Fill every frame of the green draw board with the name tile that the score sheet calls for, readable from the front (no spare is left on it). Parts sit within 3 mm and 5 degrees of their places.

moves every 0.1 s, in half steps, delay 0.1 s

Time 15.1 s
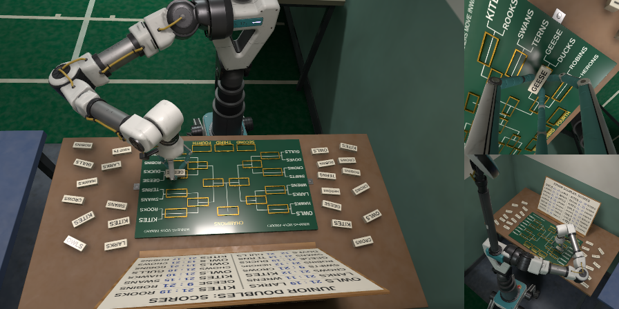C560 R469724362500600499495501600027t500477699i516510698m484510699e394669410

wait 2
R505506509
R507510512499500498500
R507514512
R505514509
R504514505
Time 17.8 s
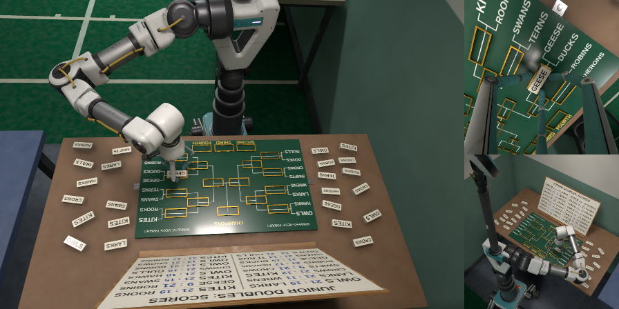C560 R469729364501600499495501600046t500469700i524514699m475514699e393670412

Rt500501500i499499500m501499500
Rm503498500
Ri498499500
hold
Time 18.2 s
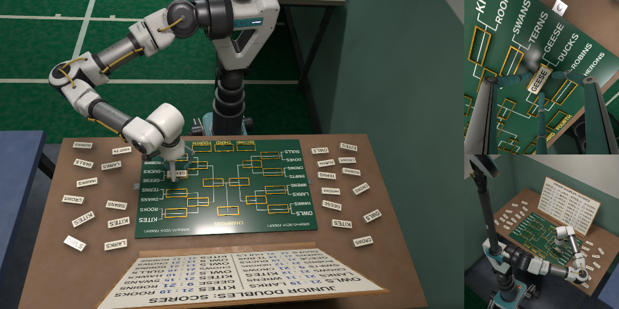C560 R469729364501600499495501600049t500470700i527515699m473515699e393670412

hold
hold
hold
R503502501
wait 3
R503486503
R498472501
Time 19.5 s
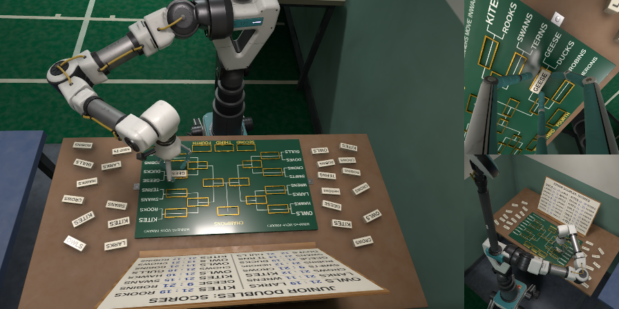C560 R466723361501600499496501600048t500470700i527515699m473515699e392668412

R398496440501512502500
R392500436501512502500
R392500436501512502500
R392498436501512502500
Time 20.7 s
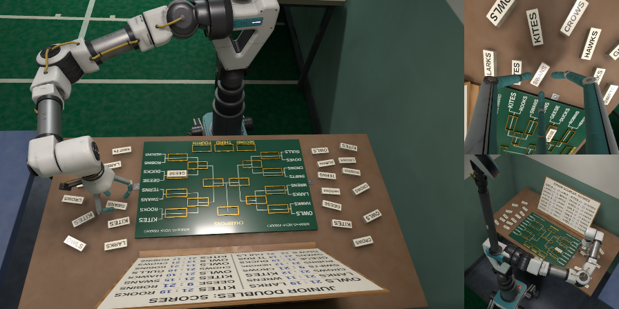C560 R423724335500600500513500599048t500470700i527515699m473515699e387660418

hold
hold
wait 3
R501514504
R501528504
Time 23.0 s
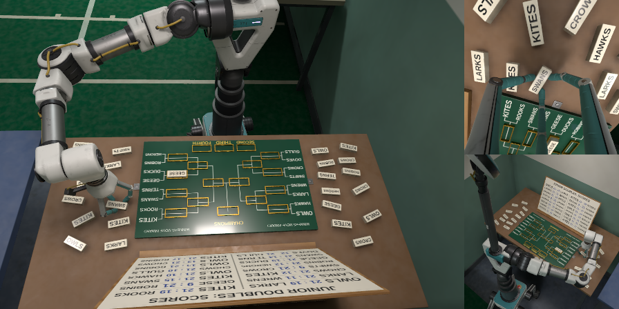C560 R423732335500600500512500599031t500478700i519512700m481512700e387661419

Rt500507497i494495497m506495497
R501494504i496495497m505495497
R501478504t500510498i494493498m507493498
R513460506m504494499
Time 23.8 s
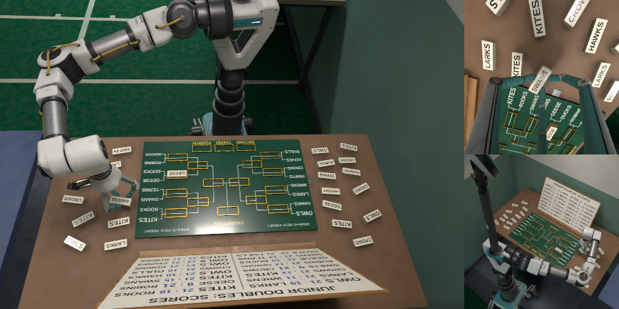C560 R429724336500600500511500599027t500478700i516511699m484510699e387661418

R638494535500484500500
R640498537500484500500
R638500537500486500500
R626500533500486500500i497492498m502494499
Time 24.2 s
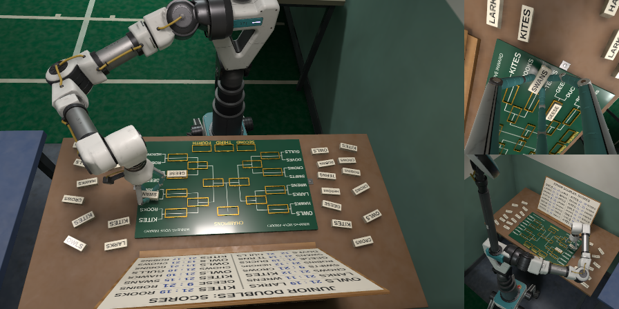C560 R452722341500600499502501600027t500478700i516511699m484510699e393667411

R608502530499488498500e551530444
R581506521499492498500e537512458
R549512516e522502474
R525514510t500510497m501493499e513500484
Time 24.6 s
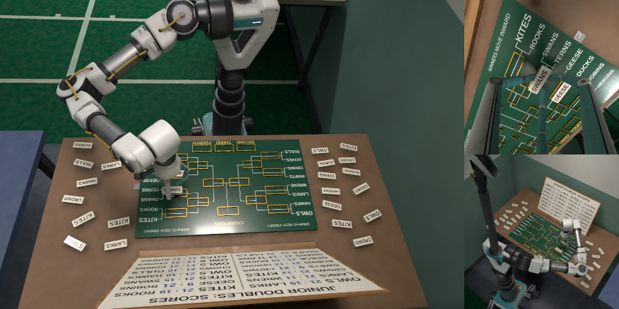C560 R469723346500600499495501600028t500478700i517510699m484510699e400672402

hold
R503506503500498500500
hold
hold
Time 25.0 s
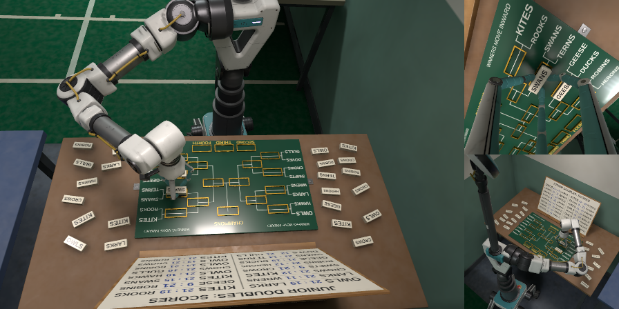C560 R471724346500600499495501600028t500478700i516510699m484510699e401671401

hold
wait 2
R499508503499498498500
R498514501501498497500
R498518501
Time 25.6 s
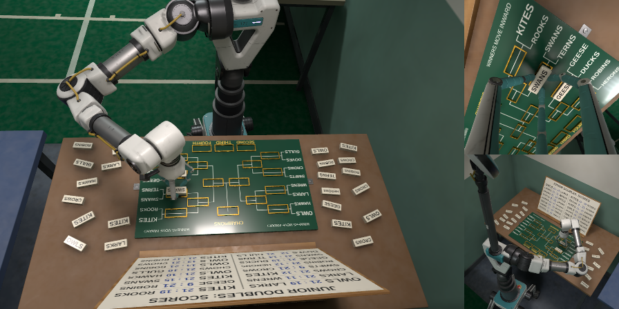C560 R471725346500600499494501600028t500478700i516510699m484510699e401671401

R501518502
R501518504
R501514504
R501510504
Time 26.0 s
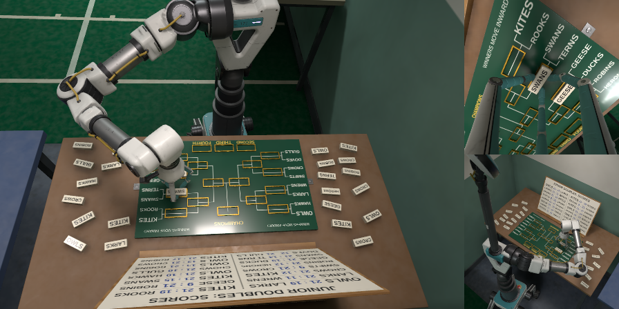C560 R471728346501600499493501600028t500478700i516510699m484510699e400672402

hold
hold
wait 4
Rt500506499i499496500m501497500
Rt500499500i500500501m500500501
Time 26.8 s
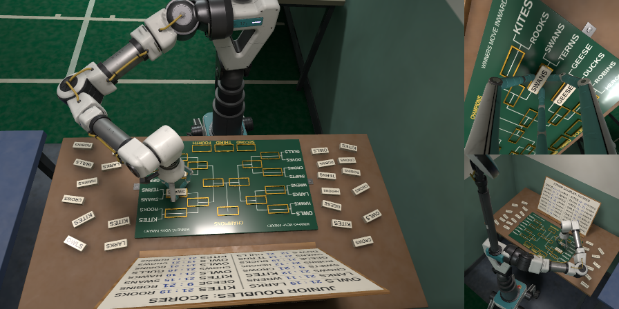C560 R471729346501600499493501600028t500478700i516510699m484510699e400672402

Ri501500500m499500500
Rt500499500i502501500m498501500
Rt500499500i503501500m497501500
R501502502t500498500i503502500m496502500
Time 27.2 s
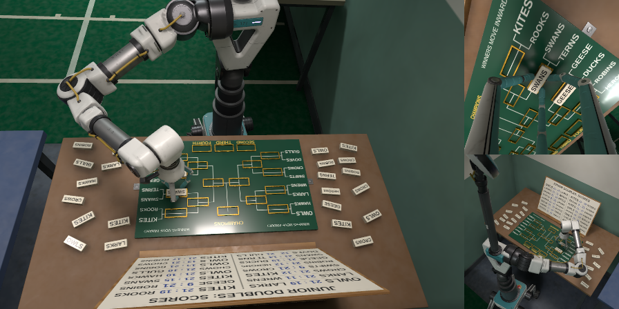C560 R471729346501600499493501600030t500475700i517511698m483511699e400672402

Rt500492499i509505500m490505500
Rt500494499i511506501m488506500
Rt500497500i511505502m489505501
Ri504501501m497501501
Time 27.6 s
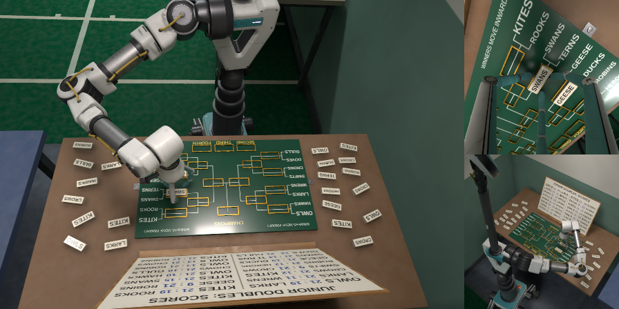C560 R471729346501600499493501600049t500469699i526516699m473516699e400672402

Rt500501500i499499500m502499500
hold
Rm502499500
hold
hold
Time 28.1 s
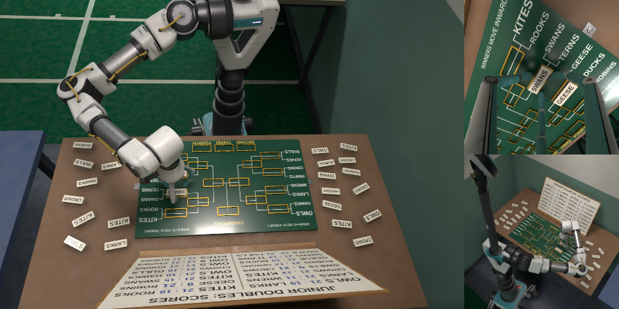C560 R471729346501600499493501600049t500470699i527516699m473515699e400672402

R501486502
R497470499500498500500
R476462488500496500500
R451464474500494500500
R419476456501492502500
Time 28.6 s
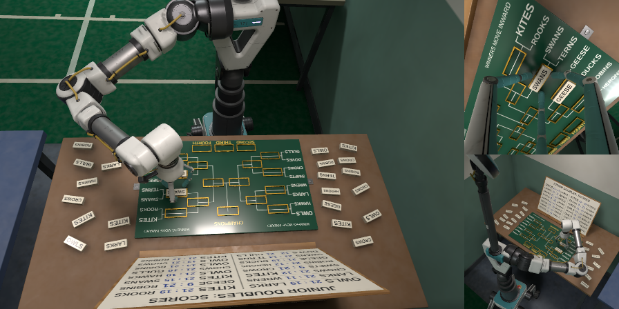C560 R470725345501600499492501600049t500470699i527516699m473515700e400671402

R396488441501488502500
R383496433501486502500
R377500431498486501500
R378500433498486501500
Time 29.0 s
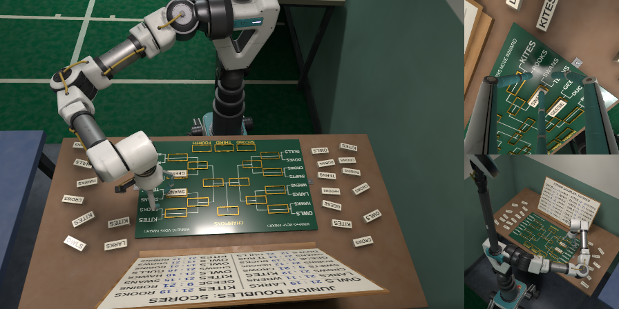C560 R454722336501600500486500599049t500470699i527516699m473515700e396667405

R383500435499486503500
R399500442499488503500
R418502454499490503500
R446508471
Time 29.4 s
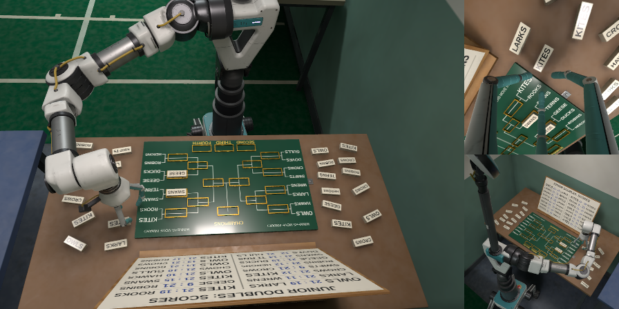C560 R434722325501600501478499598049t500470699i527516699m473515700e395664406

R469514486
R488514496
hold
hold
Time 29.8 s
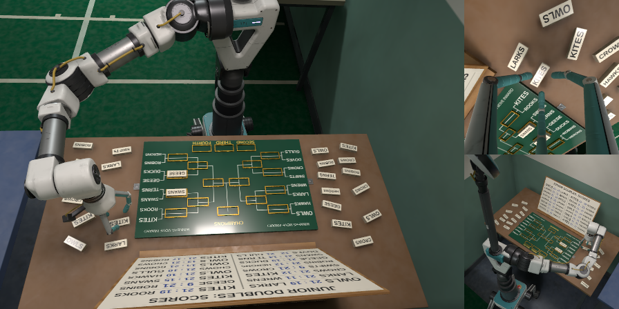C560 R427724320500600500476500597049t500470699i527516699m473515700e395664405

hold
hold
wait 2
R503514503
R503528503
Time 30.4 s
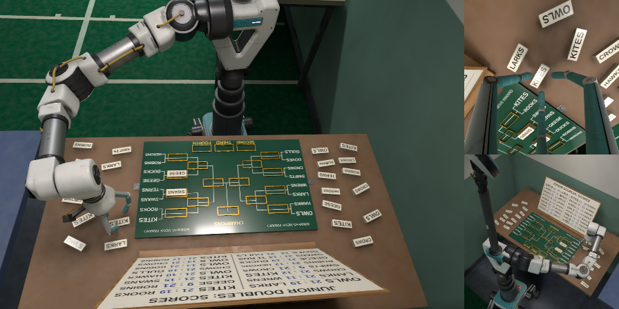C560 R426724320500600500476500597049t500470699i527516699m473515700e395664406

R503536503
R501534504
R501526504
R501520504
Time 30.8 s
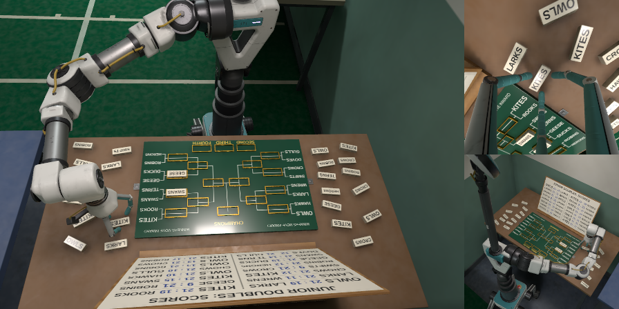C560 R427730320500600500476500597049t500470699i527516699m473515700e395665406

hold
R501506504
hold
hold
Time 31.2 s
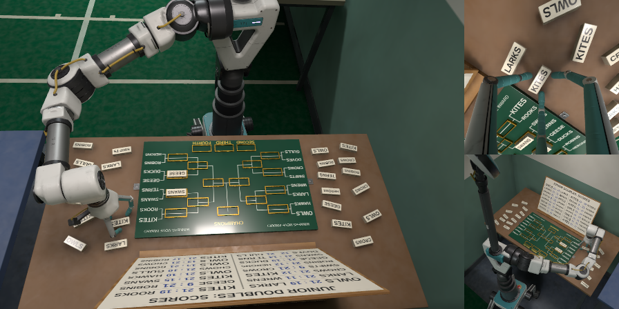C560 R427732320500600500476500597049t500470699i527516699m473515700e395666406

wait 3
Rt500505500i495497500m505497500
Rt500511500i490494500m510494500
Rt500512500i490494500m511494500
Rt500511500i490494500m510494500
Rt500503498i498498498m503497498
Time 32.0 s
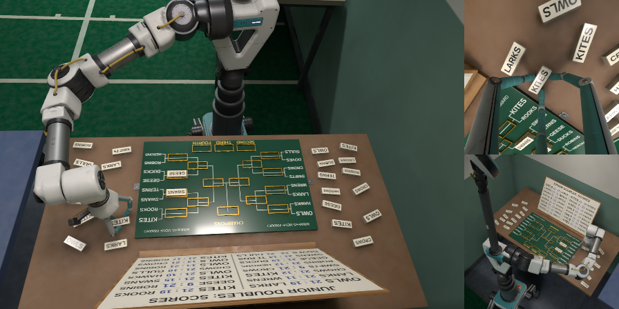C560 R427732320500600500476500597032t500478700i519512700m481511700e395666406

R501500502t500506497i494495497m505494497
R501492502i496495497
R501478502t500510498i494493498m507493498
R513462506m506493498
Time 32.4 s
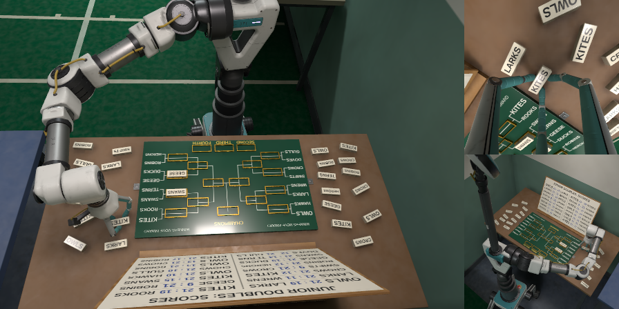C560 R427732320500600500476500597029t500478699i517511699m483511699e395666406

R531448509500504500500
R561450513497508499500t500509498i497493499m502493499
R593464520497512499500
R618480524498514501500
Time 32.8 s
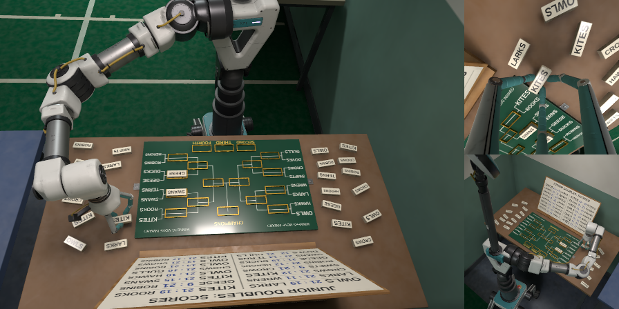C560 R431725321500600500478500597025t500478700i515510698m486510699e396665405

R630492527500514500500
R632498527500516500500i499493499m501493499
R630500527500516500500
R619500525499514498500
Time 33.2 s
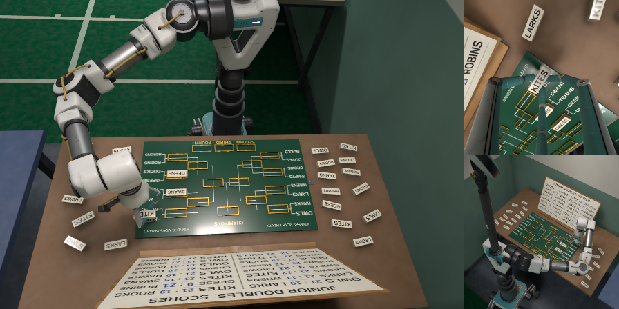C560 R451722325500600499486501599025t500478700i515510699m486509699e401668399

R603502523499512498500
R575506518e537508467
R547512512500506500500e522498479
R524514506e514494486
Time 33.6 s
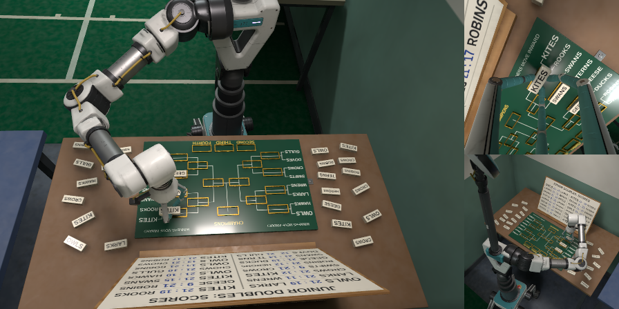C560 R469723328500600498493502600025t500477700i515509699m486509699e408672393

R510510505
hold
hold
hold
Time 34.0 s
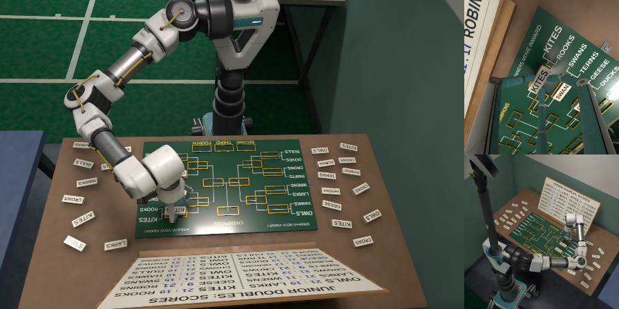C560 R472724329500600499495501600025t500478700i515509699m486509699e409670392

hold
hold
hold
R501508502503498501500
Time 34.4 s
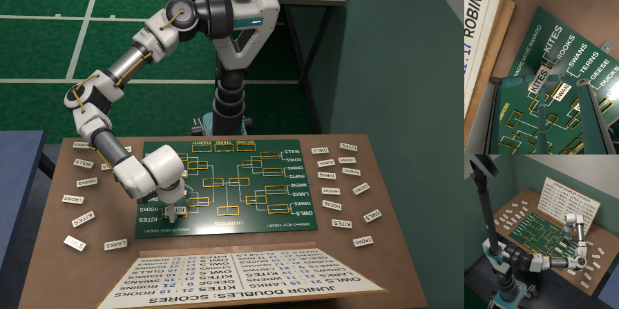C560 R472724329500600499495501600025t500477700i515509699m486509699e409670392

R501516502
R501520502503498501500
R501518504
R501516504
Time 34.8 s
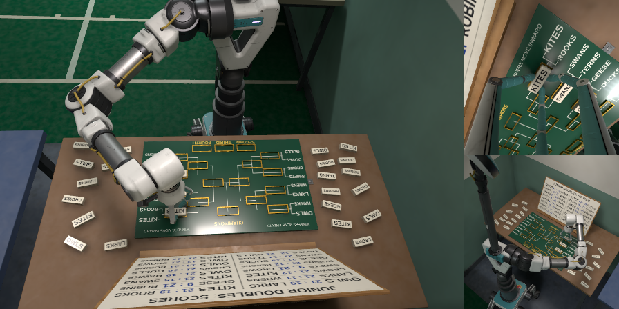C560 R472727329499600500494500600025t500477700i515509699m486509699e409671392

R501516504
hold
hold
hold
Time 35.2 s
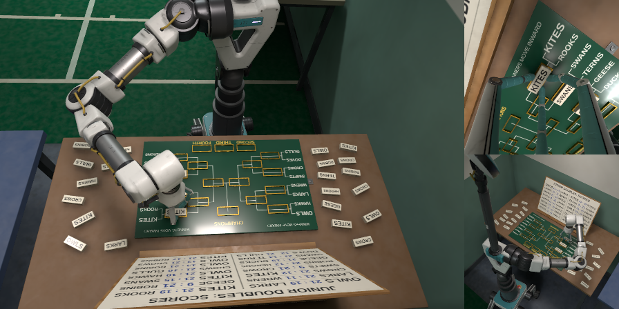C560 R472729329500600500493500600025t500477700i515509699m486509699e409672392

Rt500511497i500494499m500494499
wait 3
Rt500506499i500497500m500497500
Rt500501500i500500501m500500501
Rt500499500i501501500m499501500
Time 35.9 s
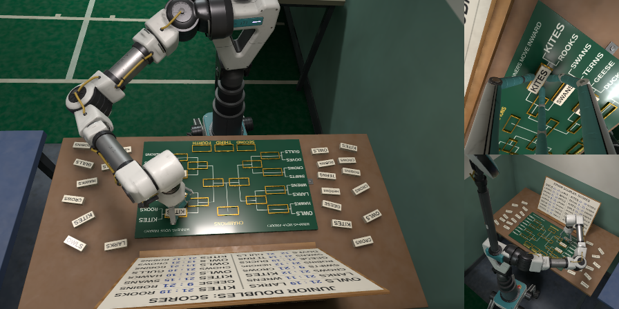C560 R472729329500600500494500600026t500477700i515509699m486509699e409672392

Rt500498500i502501500m498501500
Ri503501500m497501500
Rt500498499i504501500m496501500
Rt500493500i512505501m488506501
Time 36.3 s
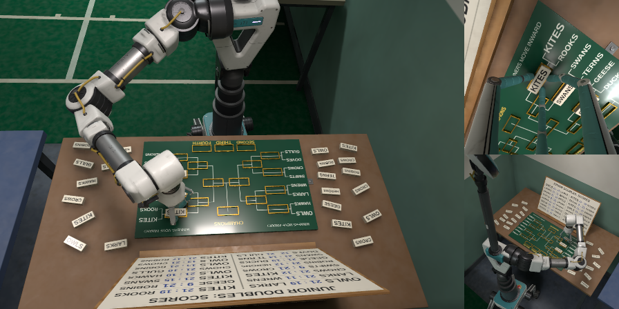C560 R472729329499600500494500600029t500474700i515510699m485510698e409672392

Rt500494500i513506501m486507501
Rt500497500i513506501m486507501
Rt500501499i504502500m496502500
Ri499499500m501499500
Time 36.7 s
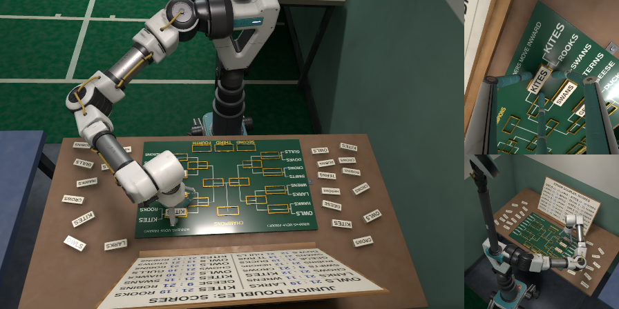C560 R472729329499600500494500600054t500469700i529517700m470517699e409672392

Ri497499500m503498500
Ri497499500
Rm501499500
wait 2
R501486502
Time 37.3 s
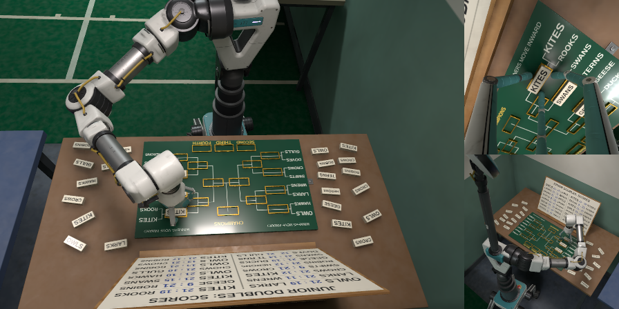C560 R472729329499600500494500600048t500470699i526515699m473515699e409672392

R496472501500498500500
R474462499500494500500
R446464499500488500500
R409474496500482500500
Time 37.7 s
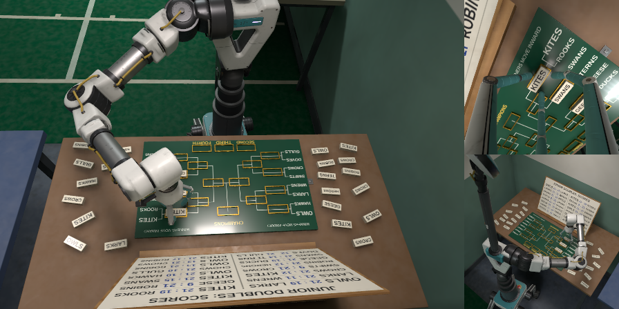C560 R469725328499600500492500600048t500470699i526515699m473515699e409670392

R382486494500476500500
R366496491500472500500
R360500491500472500500
R358500492500472500500
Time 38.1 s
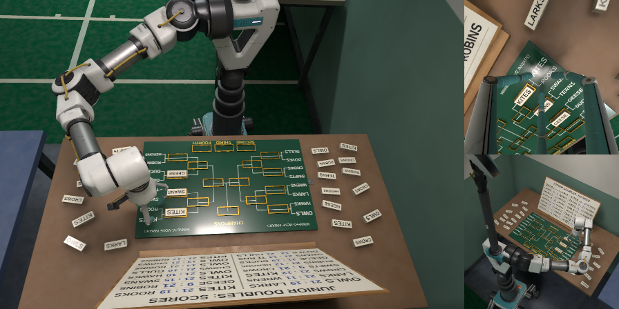C560 R450722327500600500478500598048t500470699i526515699m473515699e400665399

R360500491500472500500
R360498491498472501500
R361500489498472501500
R363500490498472501500
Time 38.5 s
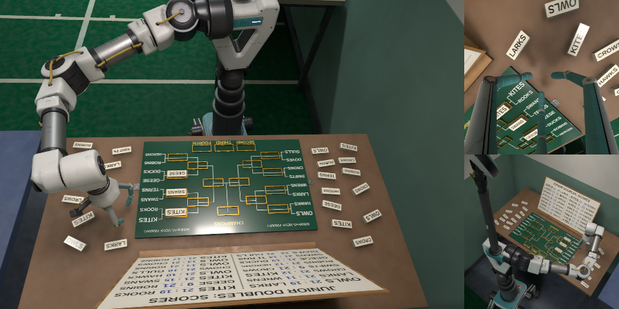C560 R426722325500600500462500593048t500470699i526515699m473515699e393661408

R369500492500472500500
R385502495498476501500
R407502497498480501500
R438510500
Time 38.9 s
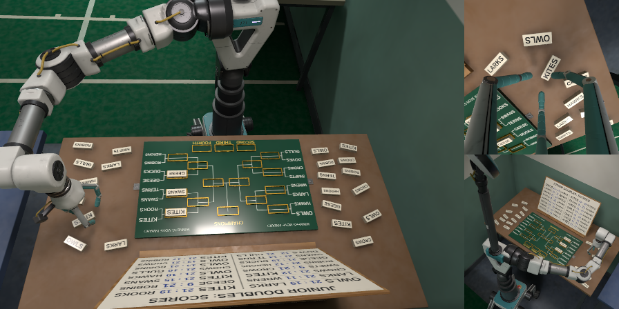C560 R404722323501600500448500586048t500470699i526515699m473515699e390658413

R466514500
R487514501
hold
R501502504500498500500
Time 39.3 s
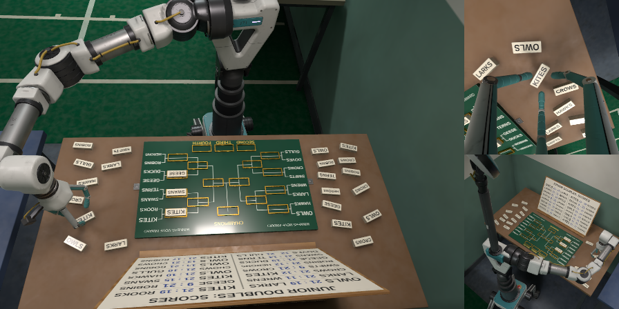C560 R398724322500600500445500584048t500470699i526515699m473515699e389657414

hold
hold
R501500504
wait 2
R501514504499502503500
R501528504
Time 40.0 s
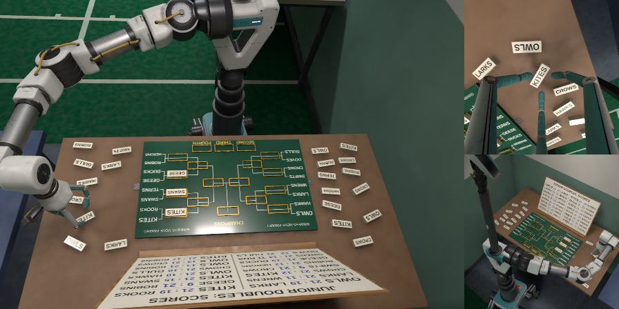C560 R398724322501600500445500583048t500470699i526515699m473515699e389657414

R501536504
R501534504
R501526504
R501520504
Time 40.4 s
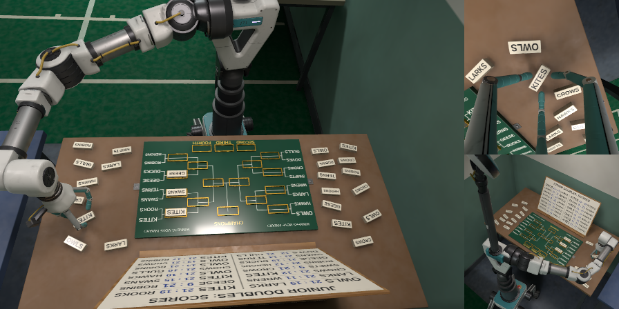C560 R398729322499600500445500584048t500470699i526515699m473515699e389658414

hold
hold
hold
hold
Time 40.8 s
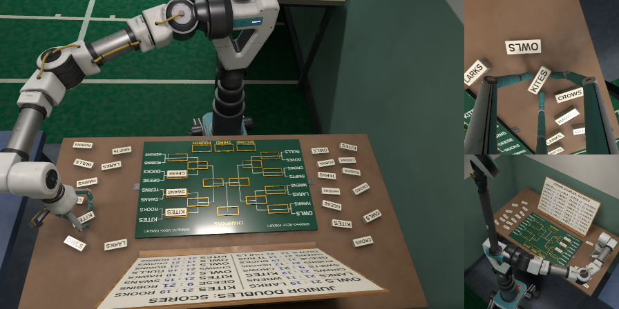C560 R398732322500600500445500584048t500470699i526515699m473515699e389659414

hold
R501500502500502500500
hold
hold
R501500504
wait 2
Rt500505500i495497500m505498500
Rt500510500i490494500m510495500
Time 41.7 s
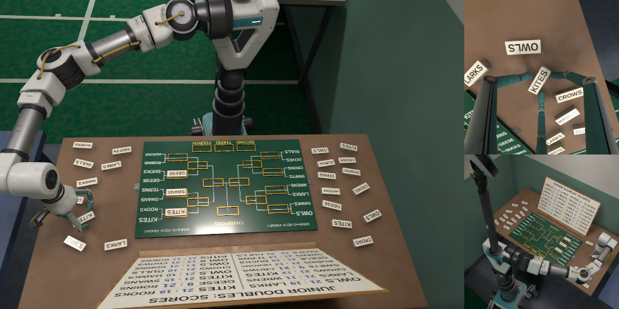C560 R398732322500600500446500584048t500470699i526515699m473515699e389659414

Rt500511500i490494500m510494500
Rt500511500i490494500m510494500
Rt500502499i498498499m502498499
Rt500506497i494495497m505495497
